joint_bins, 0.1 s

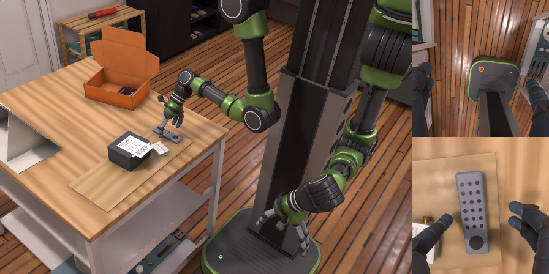R joints 96 -26 119 41 -88 78, 132 -474 37, 0 -21 -98, -100 -4 0, 78, tips 0 -48 145, 12 47 147, -12 47 146. L joints 5 -15 126 42 -105 99, 365 174 118, 5 0 -100, 4 -100 0, 126, tips 0 75 145, 12 -74 147, -12 -74 147. Torso joints 668. Base. Camera 1098 394 1051, -64 -45 -63, -61 79 6

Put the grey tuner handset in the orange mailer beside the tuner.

128 128 127 128 129 127 158 128 128 128 128 128 128 128 128 128 128 128 128 128 128 128 255 128 128 128 128 128 128 128 128 128 128 128 128 128
